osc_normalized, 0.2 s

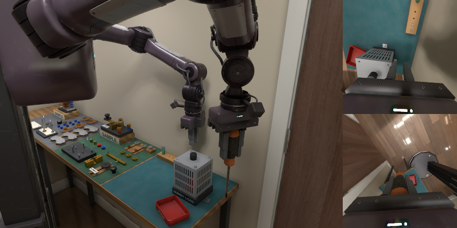R 431 -250 334, 0 0 -100, -100 -1 0, 29. L 495 114 180, 4 1 -100, 84 54 4, 18. Base. Camera 116 -721 647, 30 88 -36, 94 -33 -1

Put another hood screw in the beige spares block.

[0.000, 0.000, 0.000, 0.000, 0.000, 0.000, 1.00, 0.015, -0.085, 0.055, 0.023, 0.019, -0.630, 0.68, 0.000, 0.000, 0.000]
